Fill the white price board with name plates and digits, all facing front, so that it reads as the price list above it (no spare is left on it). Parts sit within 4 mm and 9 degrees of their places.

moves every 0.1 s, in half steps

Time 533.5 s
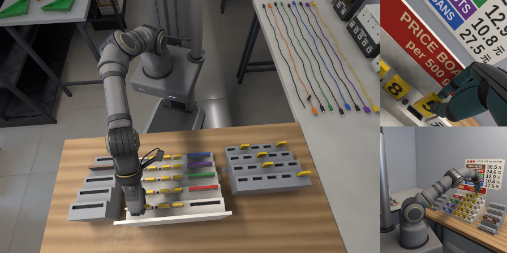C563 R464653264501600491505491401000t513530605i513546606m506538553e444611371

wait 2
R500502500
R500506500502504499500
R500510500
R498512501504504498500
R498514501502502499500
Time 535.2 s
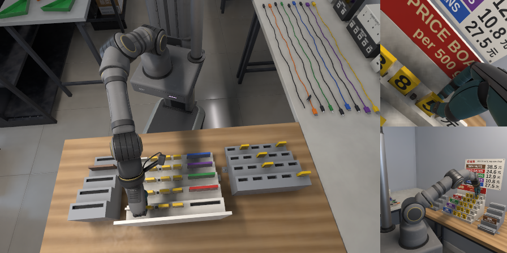C563 R464659264501600492503492400000t513530605i513546606m506538553e444612370

Rt500502499i500498499
Rt500499500i500501500
Rt500499500i500501500
Rt500498500i500502500
Rt500498500i500502500
Rt500494500i499507500m500500502
Rt500496500m500498503
Rm500499503
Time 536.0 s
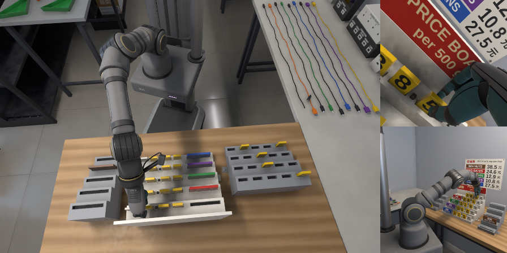C563 R464659264501600492503492400008t512525605i513553606m506537555e444612370

Rm499499505
R500496500m499500505
R500484500m500500503
R496470506m500500502
R485456522m500500502
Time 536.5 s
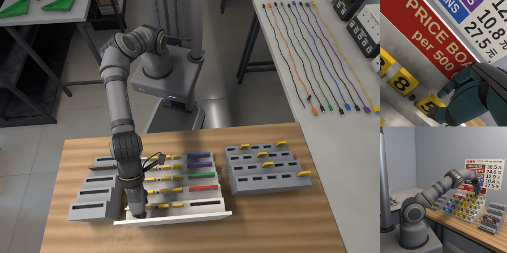C563 R464658264501600493503493400009t512524605i513555606m505536560e444611370

R468454542
R443468570498498501500m500500502
R426492590e438430589
R411516603
R407532603500498500500
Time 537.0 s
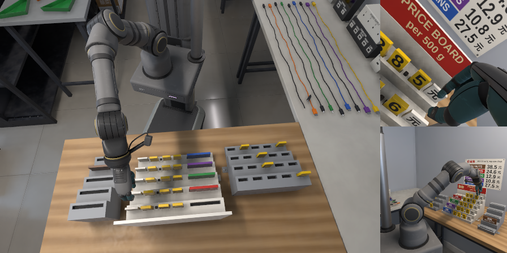C563 R454653276501600491504491400009t512524605i513555606m505536562e435600383

R403542598500498500500m500501500
R398546593
R393550585500498500500
R389554576497498499500
R385558562
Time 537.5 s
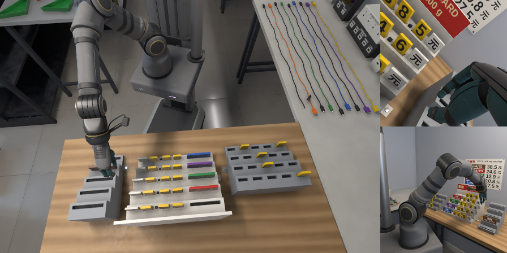C563 R434662294501600490505490401009t512524605i513555606m505537562e426595400

R389564550498498501500
R405568532500498500500
R425572519500498500500
R456568508500498500500
R477560503
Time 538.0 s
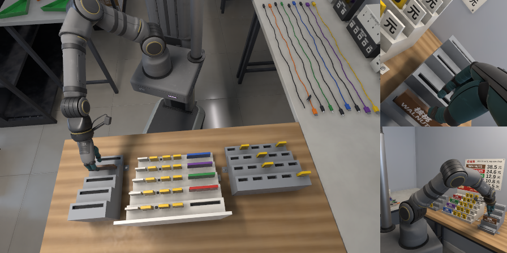C563 R416676301501599489507489401009t512524605i513555606m505537562e414602404

R494544501
R498530501
hold
hold
hold
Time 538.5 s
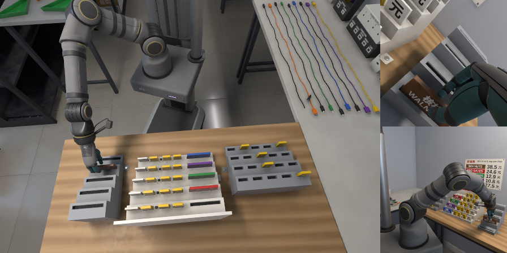C563 R415682301501599489507489401009t512524605i513555606m505537562e413604403

hold
R500500500t500504500i500494500
Rt500505500i501493500
Rt500505500i501492500
Rt500505500i501492499
Rt500505500i501493499
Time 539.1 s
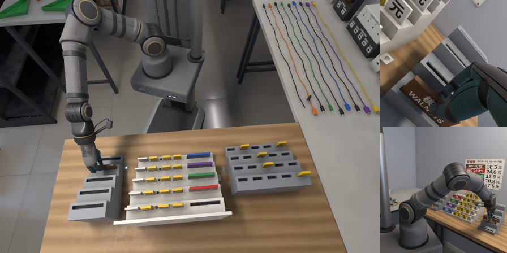C563 R415682301501599489507489401001t513529605i513547606m505537562e413603403

Rt500501499i500497499
Rt501506498i501493498m500500499
Rt501509496i502490496m500500497
R500496500t501509497i502491497
R500484500t501509497i502491497m500500497e495502509
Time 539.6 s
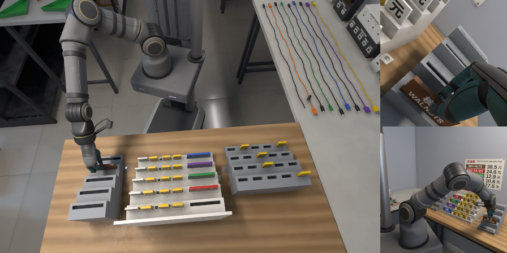C563 R415682301501599489507489401000t513529604i514545606m505537560e413603403

R502466499i501491497m500500497e497496514
R506442499e504486520
R517422499
R547410497m500500497
R581412496
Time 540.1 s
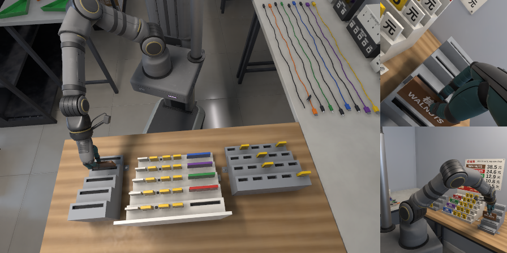C563 R417671301501599489507489401000t513529604i514545606m505537556e415600406

R612428492
R629448486m500500498
R637462479
R638468472
R637470465
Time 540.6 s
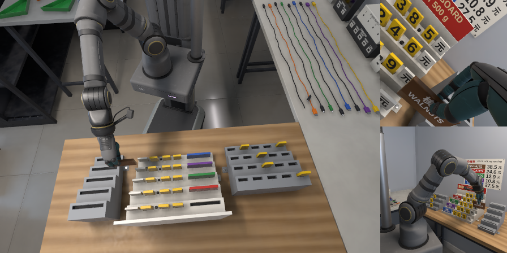C563 R442660298501599489507489401000t513529604i514545606m505537553e430590403

R636470462
R635470455502502499500e557502450
R634472452
R631472446
R629474441
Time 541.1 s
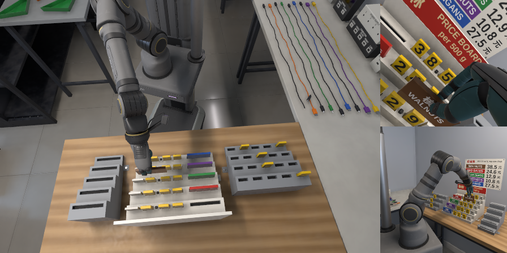C563 R469654290501600491506490401000t513529604i514545606m505537553e442591393

R627474437
R626476433
R624476430
R620480429500500500500
R606488433
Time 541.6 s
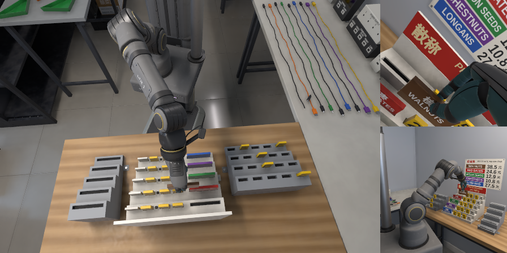C563 R494649276501600491506491401000t513529604i514545606m505537553e454601377

R590498442
R565512455
R545520468
R523522482
R509518492
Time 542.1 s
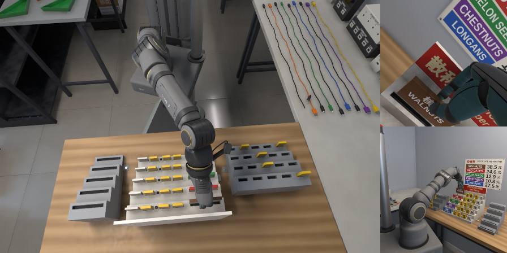C563 R508652267500600491506491401000t513529604i514545606m505537553e468614367

hold
hold
hold
hold
R498500501
R496506502499502498500
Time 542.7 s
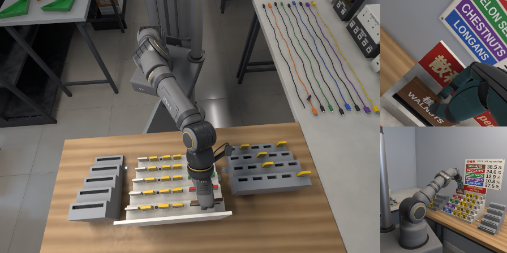C563 R508653267501600491506491401000t513529604i514545606m505537553e468615367

R496510500
R496512500
R497514499499500498500
R498514501
R498514501
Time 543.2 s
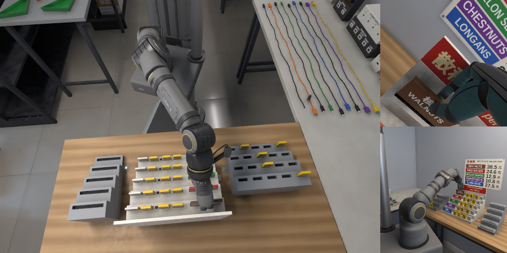C563 R508656267502600490505490401000t513529604i514545606m505537553e467615367

R498514501
R498514501
R496514502
R498512501
hold
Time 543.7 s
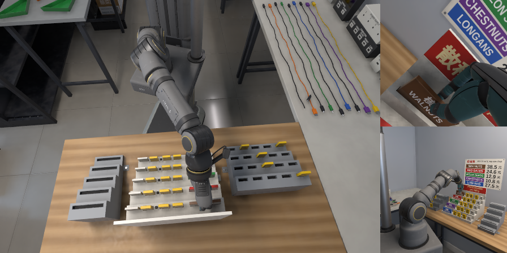C563 R508659267502599490505490401000t512530604i514545606m505537553e466614367

hold
hold
hold
Rt501504499i501495499
Rt499500500i500499500
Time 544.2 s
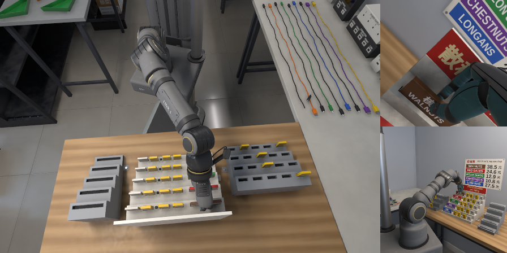C563 R508659267502599490505490401000t513529604i514546606m505537553e467615367

Rt500499500i500501500
Rt500498500i500501500
Rt500498500i499503500
Rt500498500i499505500
Rt500492500i498516500m500500503
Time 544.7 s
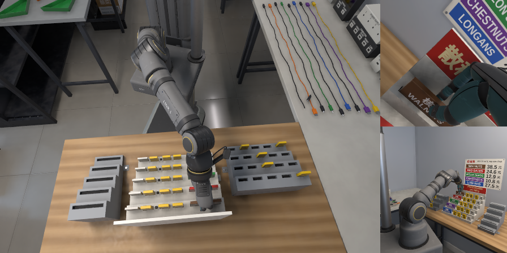C563 R508659267502599490505490401004t512526605i513547606m505537553e467615367

Rt500490500i499515498m500500505
Rt501494500i500511498m500501504
Rt500499500i500504499m500500504
R497498499m500501503
Ri500503501m500500502
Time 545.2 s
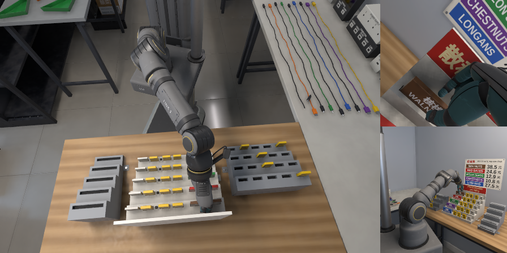C563 R508660267502599490505490401016t512519605i513557605m506537559e466614367

R497490499t500501500m500500502
R497478499i500503500
R489460505
R474446515m500500501e474470515
R444444532i499503500e446444532
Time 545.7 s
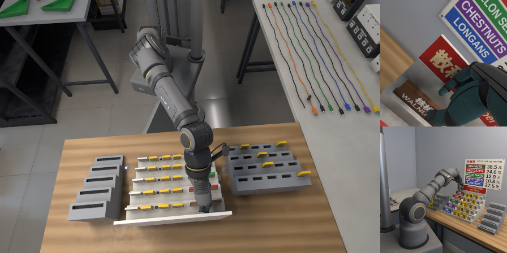C563 R506654268502599490505490401016t512520605i513560605m506537561e466613368

R414454554e421420555
R391470570i500499500m500499501e410410575
R378486580
R375494584500498500500
R375498584i500499500
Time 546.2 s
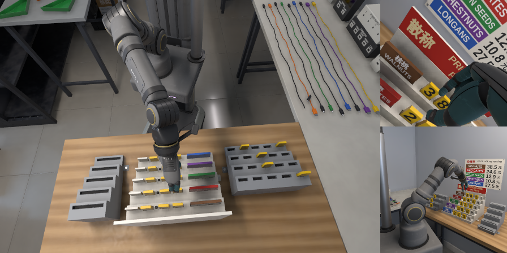C563 R485649282502599489506489401015t512520605i513559605m506536562e450596382

R374498582
R374500582501500502500
R372498583
R372498583e469470596
R374498582
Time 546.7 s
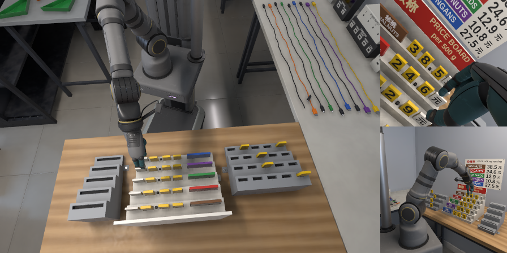C563 R460649298501599489506489401015t512520605i513559605m506536562e442586402

R373498580
R373498580
R371496581500498500500
R371498581
R373500580e432526585
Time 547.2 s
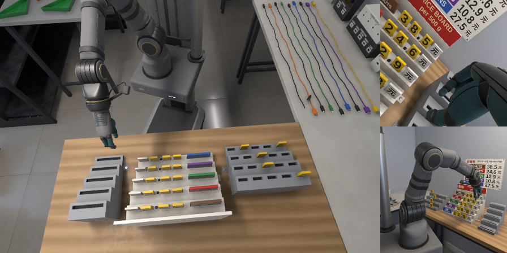C563 R435649314501599489507489401015t512520605i513559605m506536562e434585419

R382508574e437532577
R397520565e445532565
R423520548e461526547
R455502528
R479486513501500502500
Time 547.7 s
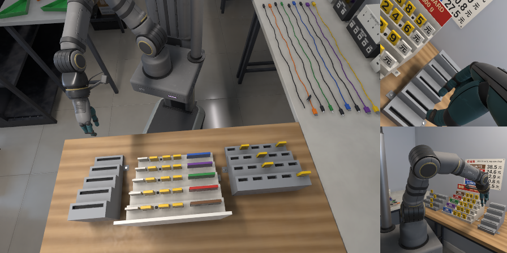C563 R419651325501599489507488401015t512520605i513559605m506536562e423591431

R493478503
R498484501
hold
hold
hold
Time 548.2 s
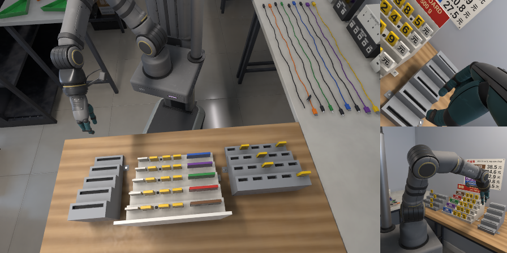C563 R418648325501599489507489401015t512520605i513559605m506536562e424591432

hold
hold
hold
R499500498
hold
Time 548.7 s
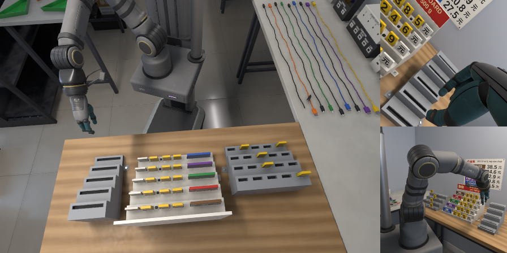C563 R418648325501599489507489401015t512520605i513559605m506536562e424591432

hold
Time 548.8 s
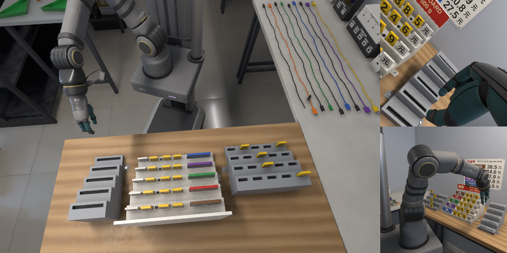C563 R418648325501599489507489401015t512520605i513559605m506536562e424591432

R499500498
done
